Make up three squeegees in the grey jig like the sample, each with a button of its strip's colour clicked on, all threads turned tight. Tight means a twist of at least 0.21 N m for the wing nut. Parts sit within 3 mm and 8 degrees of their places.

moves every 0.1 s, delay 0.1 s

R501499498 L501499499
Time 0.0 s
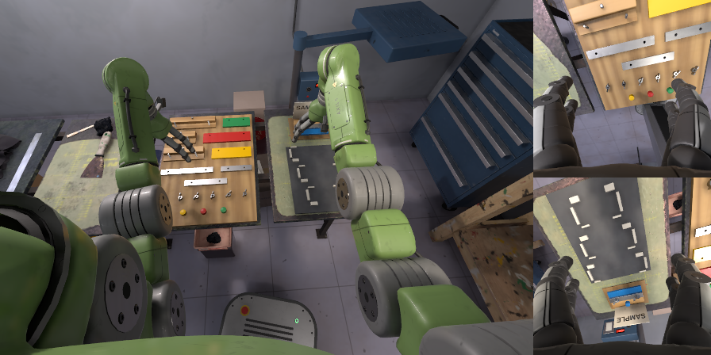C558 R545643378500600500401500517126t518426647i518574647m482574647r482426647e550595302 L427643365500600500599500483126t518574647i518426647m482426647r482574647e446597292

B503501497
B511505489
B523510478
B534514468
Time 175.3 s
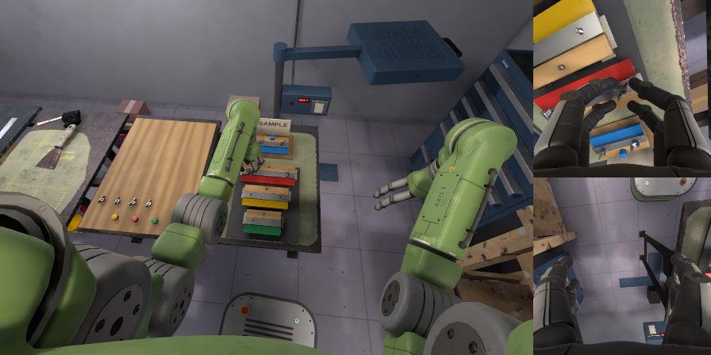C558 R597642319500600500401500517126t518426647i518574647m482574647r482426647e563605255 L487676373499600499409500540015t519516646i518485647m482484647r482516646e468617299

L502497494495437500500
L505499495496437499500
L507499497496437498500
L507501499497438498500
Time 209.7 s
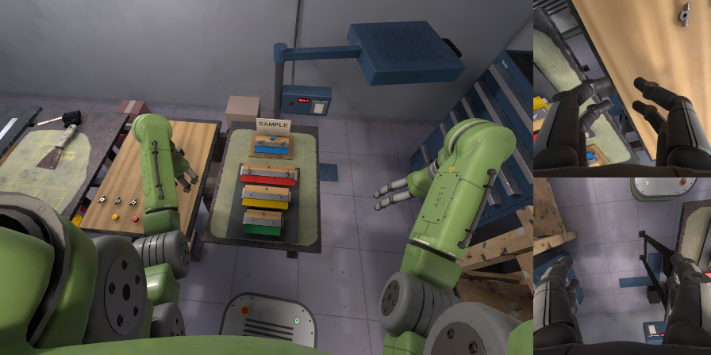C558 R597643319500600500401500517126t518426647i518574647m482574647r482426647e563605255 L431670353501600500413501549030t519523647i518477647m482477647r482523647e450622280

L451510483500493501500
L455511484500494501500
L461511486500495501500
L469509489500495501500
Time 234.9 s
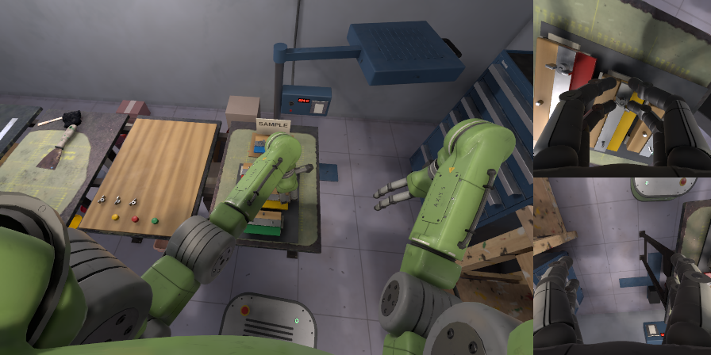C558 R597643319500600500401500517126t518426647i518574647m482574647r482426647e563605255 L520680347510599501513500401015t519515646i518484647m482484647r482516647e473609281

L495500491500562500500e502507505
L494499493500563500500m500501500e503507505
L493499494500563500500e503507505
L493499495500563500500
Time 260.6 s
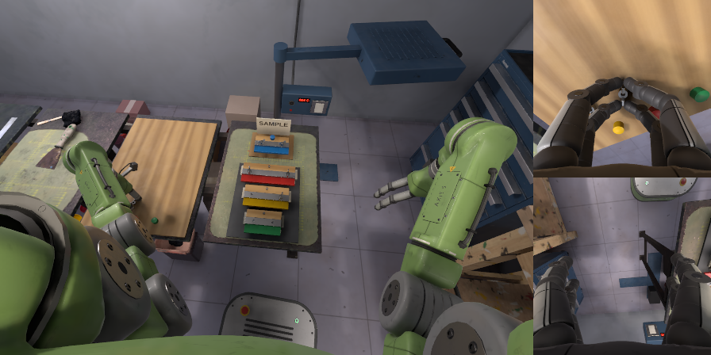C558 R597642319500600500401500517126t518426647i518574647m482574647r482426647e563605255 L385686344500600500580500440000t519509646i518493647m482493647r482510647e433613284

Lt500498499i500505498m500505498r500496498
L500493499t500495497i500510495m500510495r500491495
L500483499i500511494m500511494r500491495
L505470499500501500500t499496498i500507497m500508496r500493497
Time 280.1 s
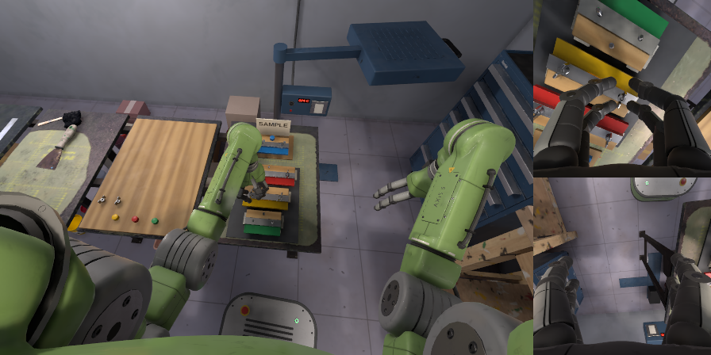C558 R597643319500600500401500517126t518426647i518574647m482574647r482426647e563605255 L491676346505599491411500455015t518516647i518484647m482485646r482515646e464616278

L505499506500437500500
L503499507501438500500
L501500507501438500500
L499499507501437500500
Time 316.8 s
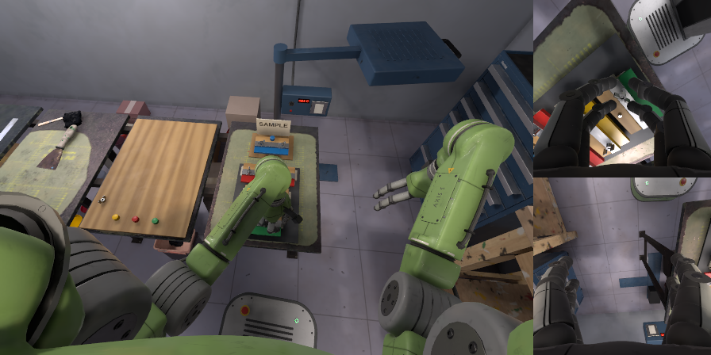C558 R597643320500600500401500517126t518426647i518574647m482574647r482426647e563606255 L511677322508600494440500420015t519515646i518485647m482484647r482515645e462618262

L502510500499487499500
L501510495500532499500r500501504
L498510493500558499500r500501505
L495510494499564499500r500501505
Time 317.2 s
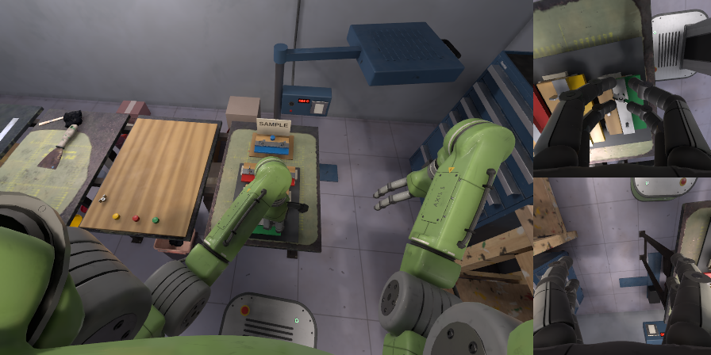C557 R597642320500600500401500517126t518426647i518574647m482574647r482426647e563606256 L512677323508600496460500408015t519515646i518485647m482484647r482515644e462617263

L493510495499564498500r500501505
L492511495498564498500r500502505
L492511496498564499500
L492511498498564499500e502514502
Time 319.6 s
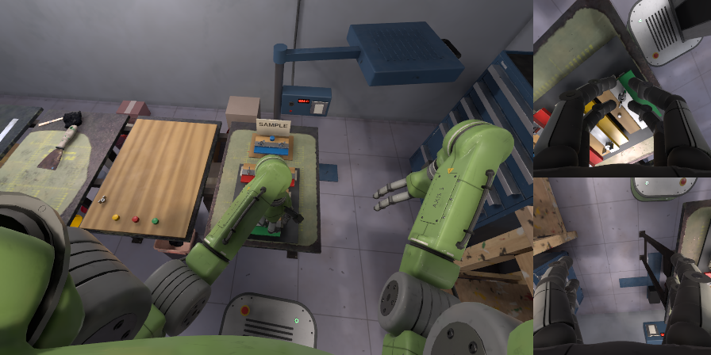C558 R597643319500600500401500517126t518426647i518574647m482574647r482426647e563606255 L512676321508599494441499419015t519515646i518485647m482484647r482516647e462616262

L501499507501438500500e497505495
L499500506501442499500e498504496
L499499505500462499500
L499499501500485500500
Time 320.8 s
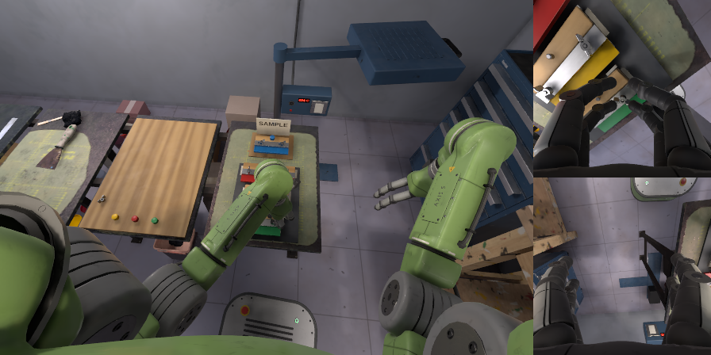C558 R597642320500600500401500517126t518426647i518574647m482574647r482426647e563605256 L512676327508599507563501422015t519515646i518485647m482485645r482518647e461616261

L501511490499559500500r500497500
L499511489499561500500m500498503
L497511490498562500500r500496500
Re500499500 L495511490498562500500e501512503
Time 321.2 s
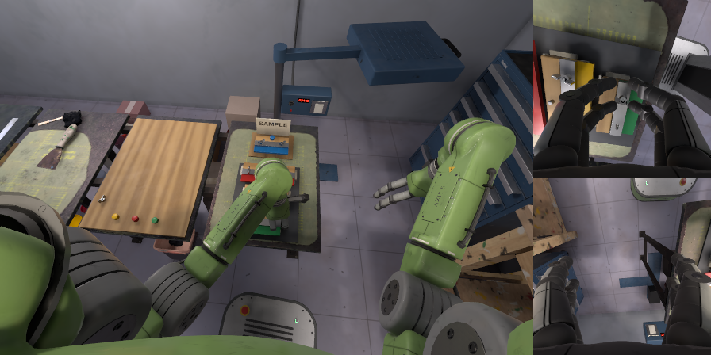C558 R597642320500600500401500517126t518426647i518574647m482574647r482426647e563606256 L513676324509600501495501400015t519515646i518485647m482486645r482518647e461617262

L492511491498562499500m500496504r500494499
L491511492498562499500
L489511494498562500500m500495504r500493499
L488511497498562500500m500494504r500492499
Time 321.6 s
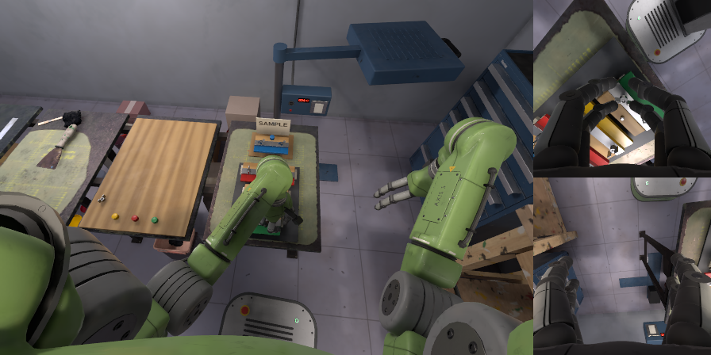C557 R597642320500600500401500517126t518426647i518574647m482574647r482426647e563605256 L511676321506600493421501439015t519515646i518485647m482487645r482519647e462620264

L488511499498563501500r500491498
L488511502498563501500m500493504r500491498
L489511503498562501500m500493505r500491498
L491511505498562501500r500490498
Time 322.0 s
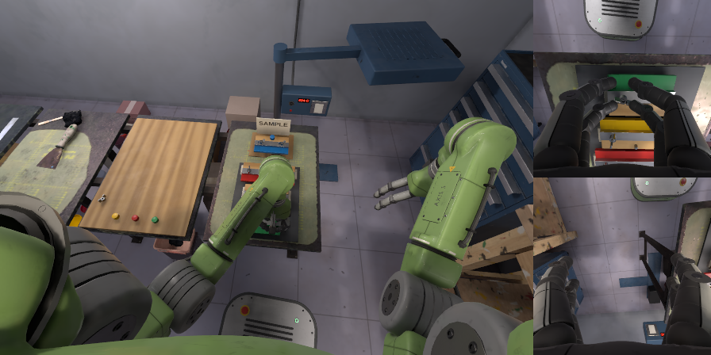C557 R597642320500600500401500517126t518426647i518574647m482574647r482426647e563605257 L508676320498600492402500522015t519515646i518485647m482486645r482518647e463622265

Re500499500 L493511507498562502500m500493505e503517503
L495511508499562502500r500490497
L497512508499562502500m500493505
L498512507499554503500
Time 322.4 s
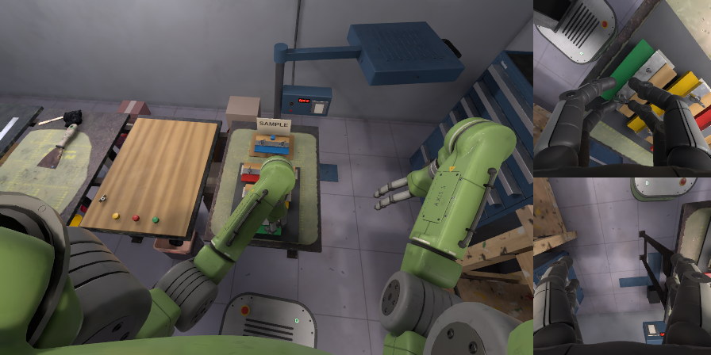C557 R597642320500600500401500517126t518426647i518574647m482574647r482426647e564605257 L505676323493600497453499588015t519515646i518485647m482485646r482516648e464627265

L498510500499513503500r500491496
L499508494499468502500
L501505491499444502500
L502503491499438502500
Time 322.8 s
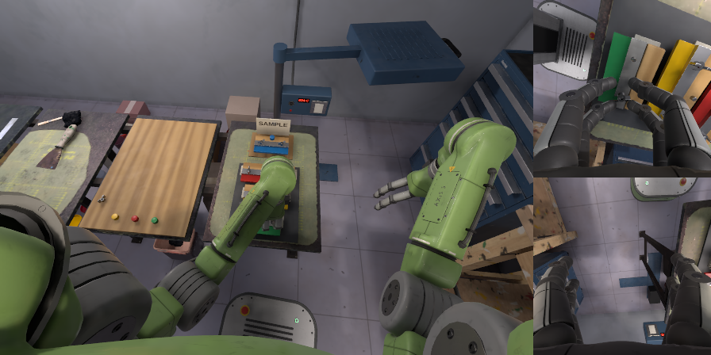C558 R597642320500600500401500517126t518426647i518574647m482574647r482426647e563605256 L504676323492600498473500596015t519515646i518485647m482484647r482516647e464628265

L504501492499437502500
L506500493499437501500m500493503r500503501
L508499495500437501500m500493502r500507502e498491499
L508498498500438500500m500499499r500507502e498494498
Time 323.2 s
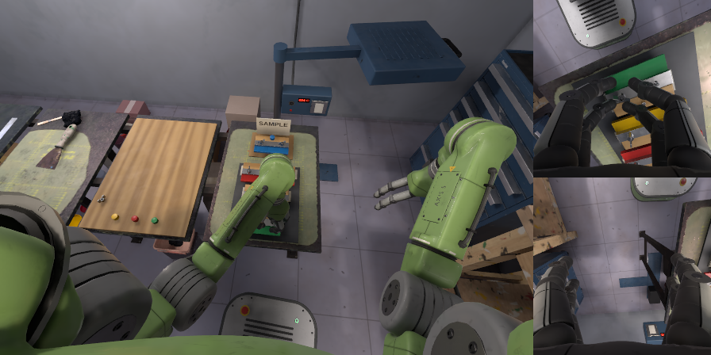C558 R597642320500600500401500517126t518426647i518574647m482574647r482426647e563605255 L506675320496599490408500539015t519515646i518485647m482482650r482509644e464622264

L508497500500437500500m500504497
L507499501500437500500m500505497r500502501
L506499503500437500500
L505499505500437500500
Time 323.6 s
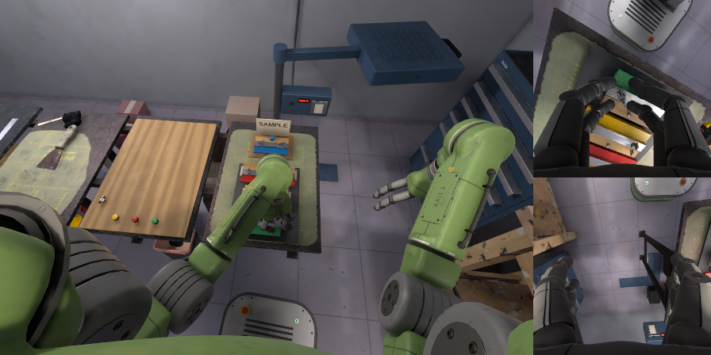C558 R597643319500600500401500517126t518426647i518574647m482574647r482426647e563605255 L510675320505599491412500453015t519515646i518485647m482483648r482515646e463619263

L504500507501438500500
L503500508501438500500e497500495
L500500507500438500500e497502495
L499499507500441499500
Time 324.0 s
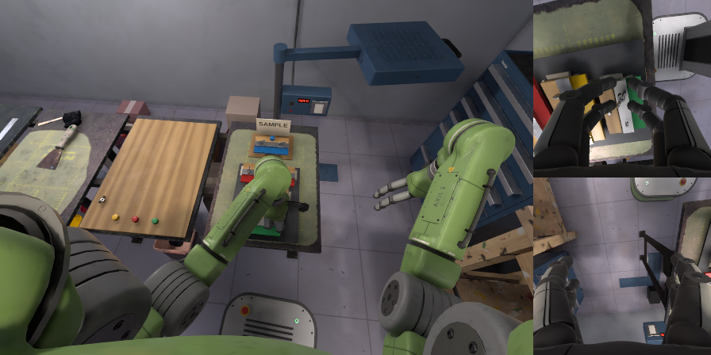C558 R597643319500600500401500517126t518426647i518574647m482574647r482426647e563605255 L512675323510600498482500402015t519515646i518485647m482484647r482516647e461617261

L499499504501462499500
L499500501501485500500
hold
hold
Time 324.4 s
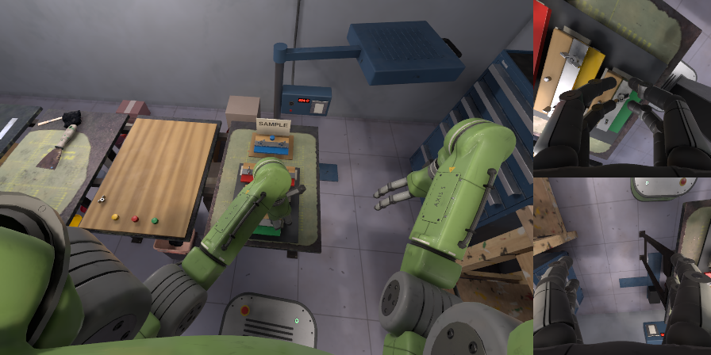C558 R597642319500600500401500517126t518426647i518574647m482574647r482426647e563605255 L512675325510599504538500407015t519515646i518485647m482484647r482516647e461616260

L498500501500481500500
L497501503500464500500
L497508502500471500500
L499514500500493500500
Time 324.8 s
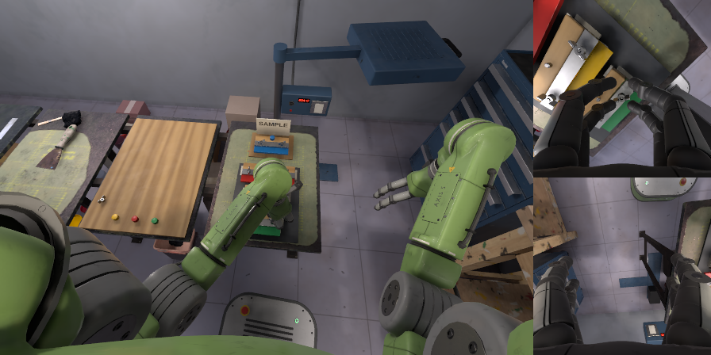C558 R597643319500600500401500517126t518426647i518574647m482574647r482426647e563605255 L512675326508599506560500420015t519515646i518485647m482484647r482516647e461615260

L501513496500522500500
L502513493500547500500
L502513491499559500500m500501501
L500512490499562500500
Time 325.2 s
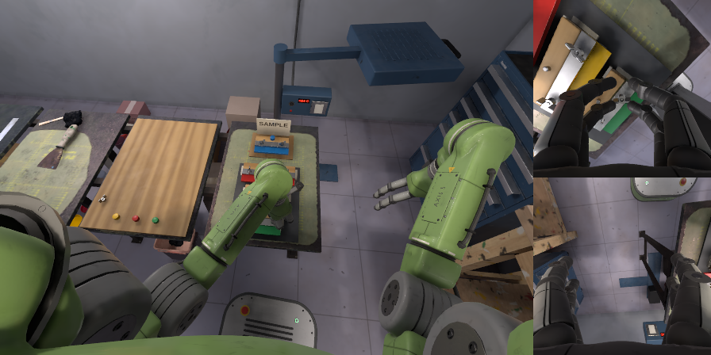C557 R597642320500600500401500517126t518426647i518574647m482574647r482426647e563605256 L513676327509599505541501409015t519515646i518485647m482484646r482516645e461616262

L498512490499563499500m500501502r500499502
L496512490499563499500e501511502
L494512490498562500500e502512503
Re500500501 L493512491498563500500r500497502e502512503
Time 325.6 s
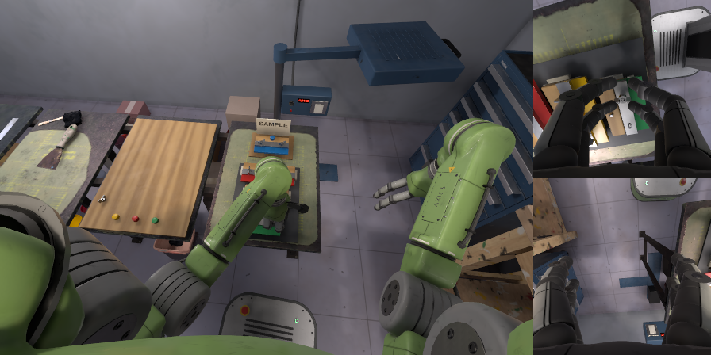C558 R597642320500600500401500517126t518426647i518574647m482574647r482426647e563605256 L512676323509600497456501410015t519515646i518485647m482485646r482517646e462618263

L491512493498563500500
L490512495498563499500m500499502
L489513497498563500500
L489513499497563500500r500497502
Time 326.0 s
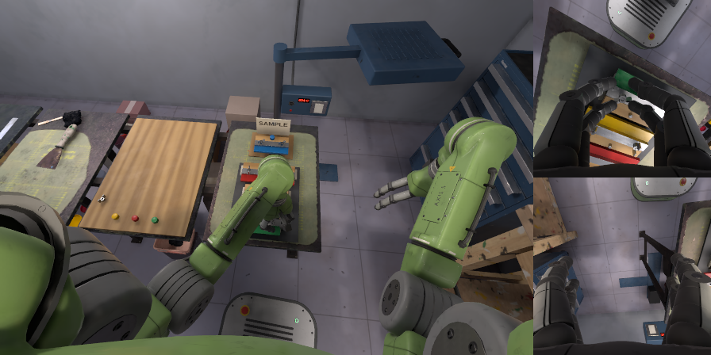C557 R597642320500600500401500517126t518426647i518574647m482574647r482426647e563605256 L510676321502600492403500476015t519515646i518485647m482485646r482517646e463621264

L490512501497563501500r500496502
L491513503497563501500m500499502
L493513505497563501500m500499502r500497501
L494513506497562501500
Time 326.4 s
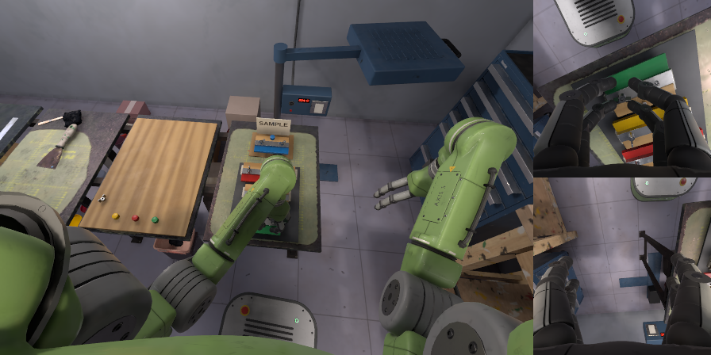C557 R597642320500600500401500517126t518426647i518574647m482574647r482426647e563605257 L506676321494600494420499560015t519515646i518485647m482485647r482516647e464624265

Re500499500 L496513507498562502500e501519501
L497513506498555502500
L498510501498513502500
L498507495498468502500m500497503r500502500
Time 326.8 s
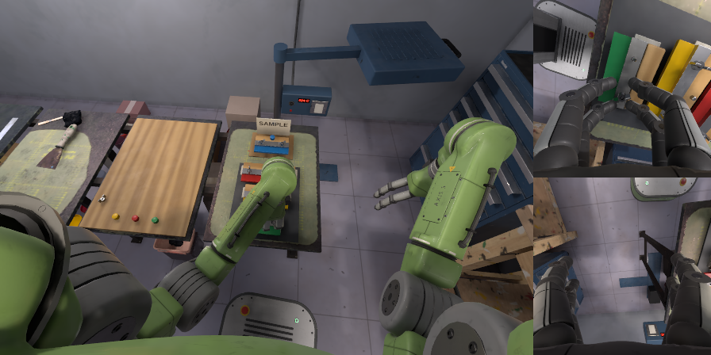C557 R597642320500600500401500517126t518426647i518574647m482574647r482426647e563605256 L505676324492600500491499600015t519515646i518485647m482486645r482513647e464629265

L499504492499444502500r500502499
L501502492499438502500m500495504
L503500493499437502500
L504498493499437502500m500494503r500501499
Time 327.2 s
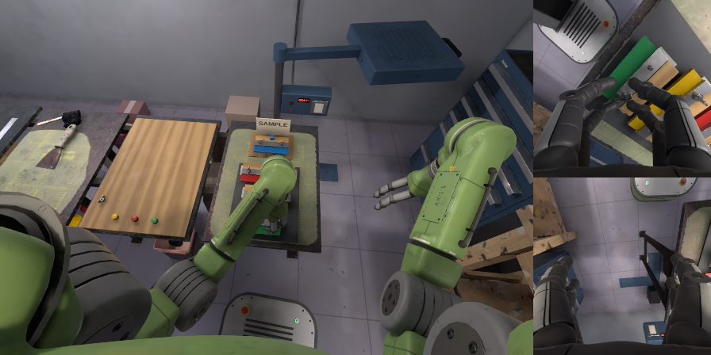C558 R597642320500600500401500517126t518426647i518574647m482574647r482426647e563605255 L506676321494600493434501576015t519515646i518485647m482487646r482515647e464625264

L506498495500437501500e499490499
L508498498500437500500m500498500e498494498
L508498500500438500500m500502498
L507499502500437500500
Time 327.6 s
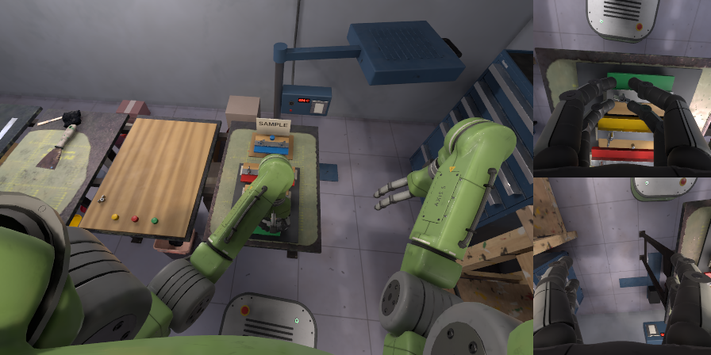C558 R597642319500600500401500517126t518426647i518574647m482574647r482426647e563605255 L508675319500599490400500496015t519515646i518485647m482482649r482516646e463621263

L506499503500438500500
L505499505500437499500
L504500506500437500500
L502500507500438500500
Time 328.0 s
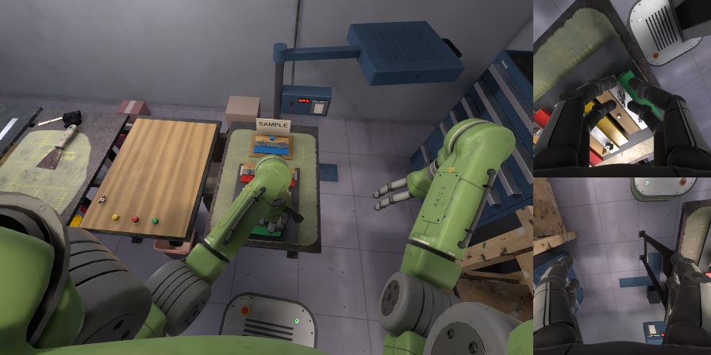C558 R597643319500600500401500517126t518426647i518574647m482574647r482426647e563605255 L512675321508599494442500419015t519515646i518485647m482484647r482516646e462617262

L501499508501438500500e497498496
L499500507501442500500
L499500504501463500500
L499500501500485500500
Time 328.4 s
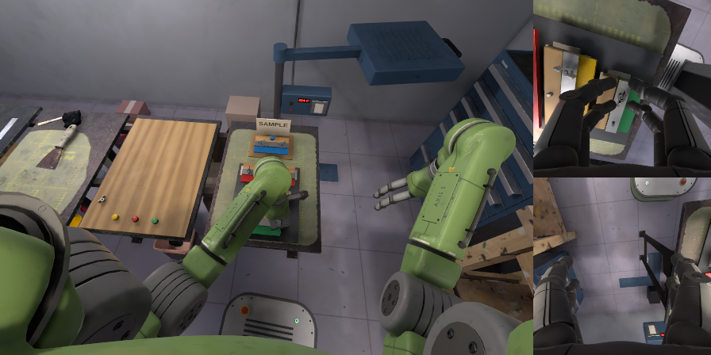C558 R597642319500600500401500517126t518426647i518574647m482574647r482426647e563605255 L512675325510599502525500403015t519515646i518485647m482484647r482516646e461615261

hold
L499499499
L499499498501505500500
L500499496500525500500
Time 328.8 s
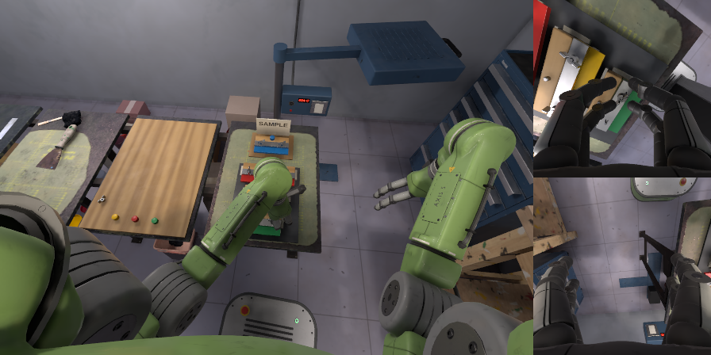C558 R597642319500600500401500517126t518426647i518574647m482574647r482426647e563605255 L512675325509600504538500407015t519515646i518485647m482484647r482516646e461615260

L500500493500547500500
L499500492500558499500
L498500491500560500500
L496499492500561500500
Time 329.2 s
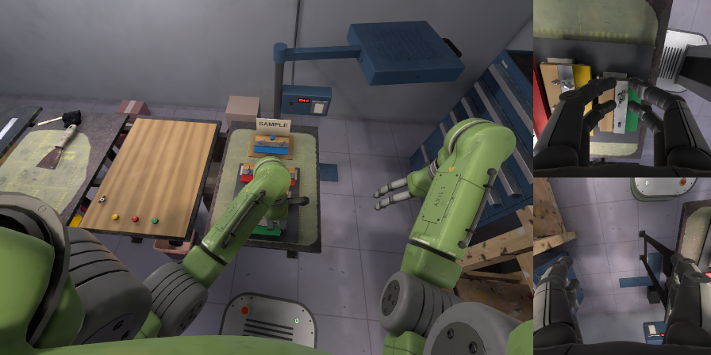C558 R597642319500600500401500517126t518426647i518574647m482574647r482426647e563605255 L512675323510599498483500401015t519515646i518485647m482484647r482516646e461616261

L495501492499558500500
L496508496499537500500
L498515498500518500500
L497512498500523500500e501510501
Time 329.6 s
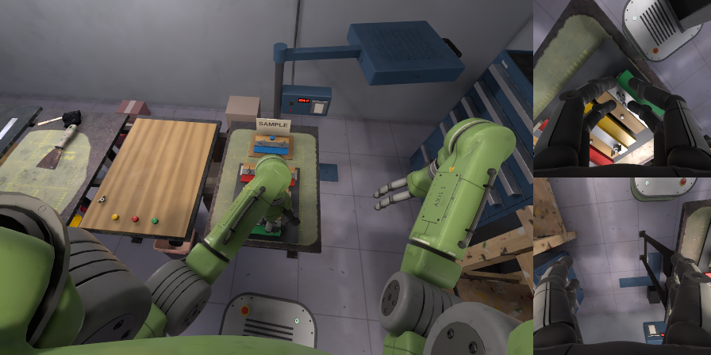C558 R597642319500600500401500517126t518426647i518574647m482574647r482426647e563605255 L511676320506599491421500439015t519515646i518485647m482484647r482516646e462618262

L494504497500540500500e502509502
Re500500501 L493500497500550500500e502508503
L492499498500552500500
L493499500500553500500
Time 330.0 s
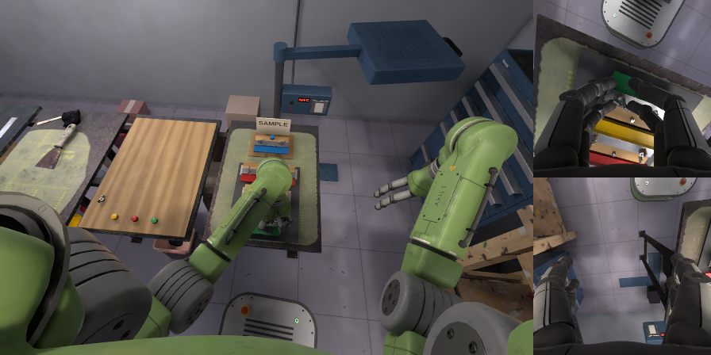C558 R597642319500600500401500517126t518426647i518574647m482574647r482426647e563605255 L509679319502599490401500484015t519515646i518485647m482484647r482516646e463621263

L493500501500553500500r500499500
L493500502500553500500
L494500503500553500500m500501499
L495499505500553500500r500498500
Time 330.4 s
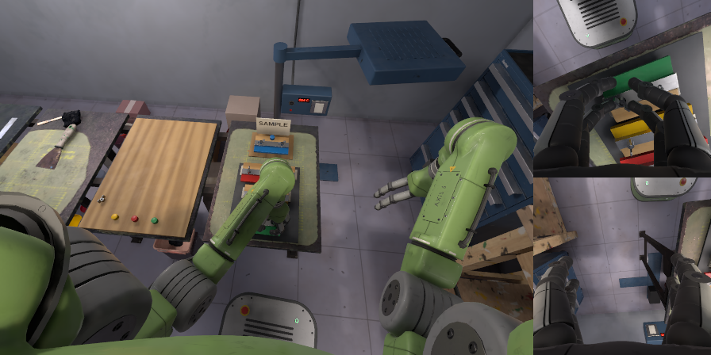C558 R597642319500600500401500517126t518426647i518574647m482574647r482426647e563605255 L506679320494599491417500556015t519515646i518485647m482484647r482517646e463624264

L496499505500552500500
L497500506500552500500
L498499505500545500500m500502500r500498500
L499497500501507500500
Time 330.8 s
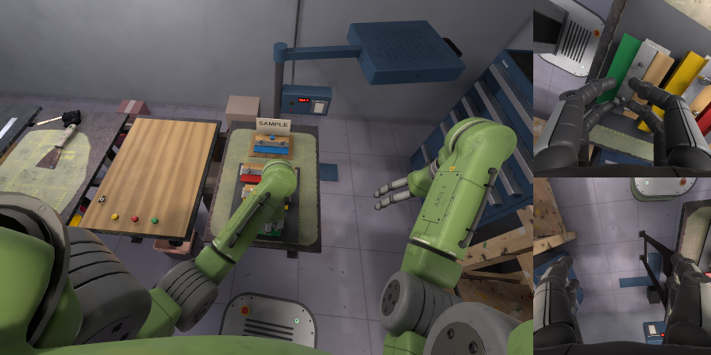C558 R597642319500600500401500517126t518426647i518574647m482574647r482426647e563605255 L504679322490599497478500598015t519515646i518485647m482484646r482516647e464628264

L500496494501465500500r500498500e500494501
Re500501500 L502494492500442500500e501489502
L504493492500438500500m500499500r500501500
L505494493500437500500m500499500
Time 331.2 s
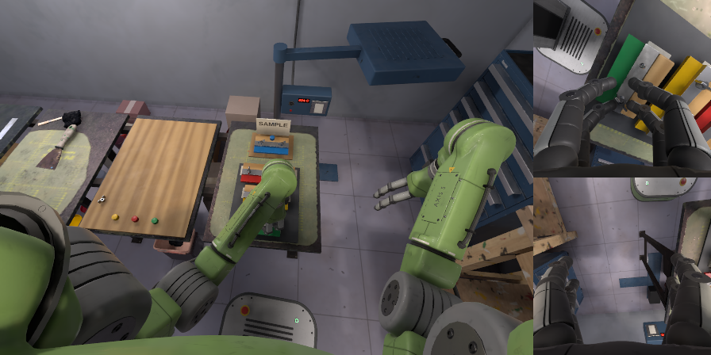C558 R597643319500600500401500517126t518426647i518574647m482574647r482426647e563606255 L504678321491599495453500588015t519515646i518485647m482485646r482514647e464627264

L506495494500438500500
L507495497500437500500
L508496498500437500500
L508497500500438499500
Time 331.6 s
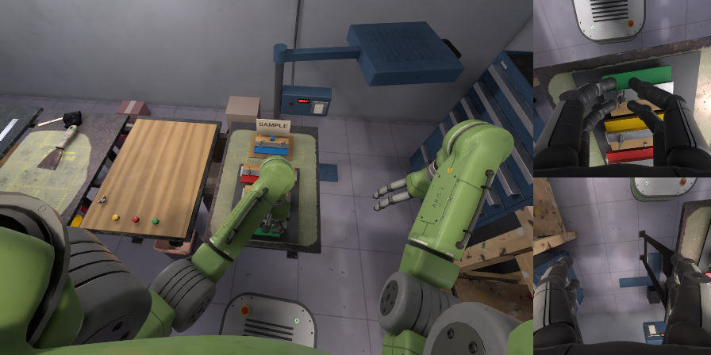C558 R597643319500600500401500517126t518426647i518574647m482574647r482426647e563607255 L507677319498599490402499518015t519515646i518485647m482484647r482516647e463621264

L507499502500438499500
L506500504500437500500e497497496
L505499505500438500500
L504499506500437500500
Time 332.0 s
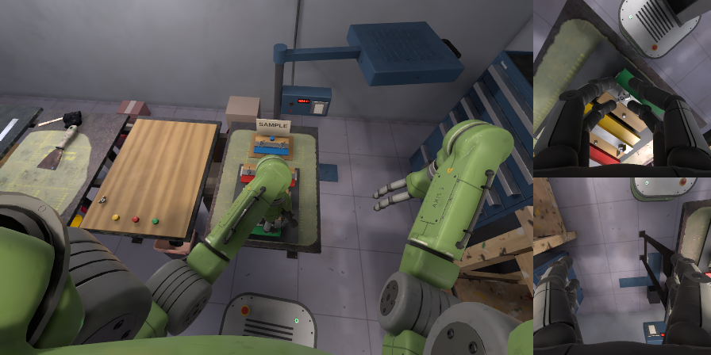C558 R597643319500600500401500517126t518426647i518574647m482574647r482426647e563606255 L511676320507599492425500434015t519515646i518485647m482484647r482516647e462618263

L502499507501438500500
L500500507501437500500
L499500507501442500500e498502496
L499499504500462499500e499505498
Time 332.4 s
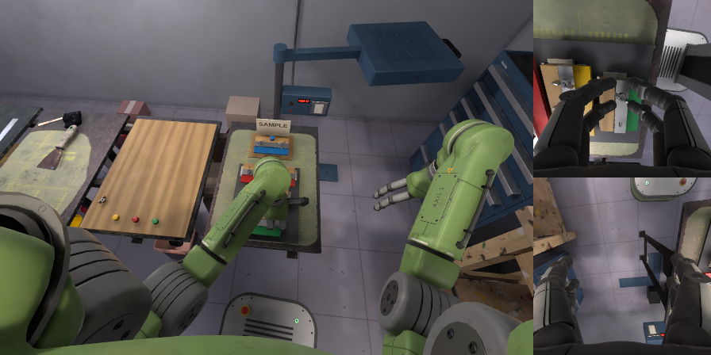C558 R597643319500600500401500517126t518426647i518574647m482574647r482426647e563606255 L512676324510600500504500400015t519515646i518485647m482484647r482516647e461616261

L499499501500485499500e500504499
hold
hold
L500508499
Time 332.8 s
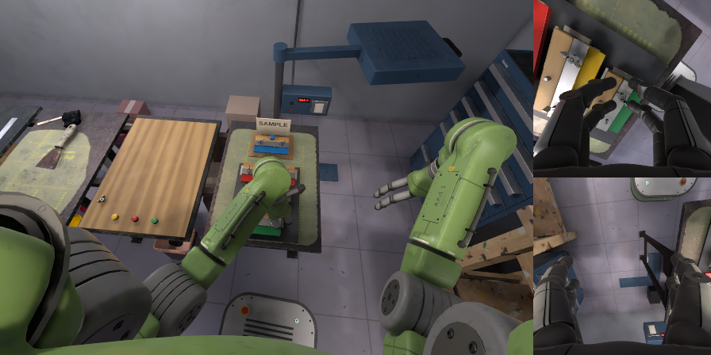C558 R597642319500600500401500517126t518426647i518574647m482574647r482426647e563605255 L512675325510599504537500407015t519515646i518485647m482484647r482516647e461616260

L500515498500504500500
L500512495500525500500
L500505493500548500500
L500500491501560500500
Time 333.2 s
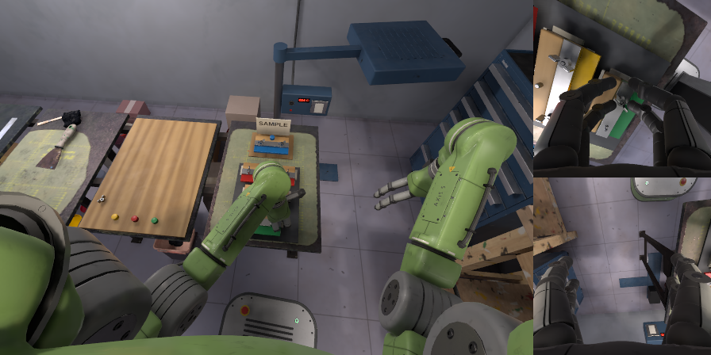C558 R597642319500600500401500517126t518426647i518574647m482574647r482426647e563605255 L512679324510599502525500403015t519515646i518485647m482484647r482516647e461617260

L498500491500562500500
L496500492500563500500
L494499493500563500500r500499499
Re500499500 L492499494500563500500e503508505
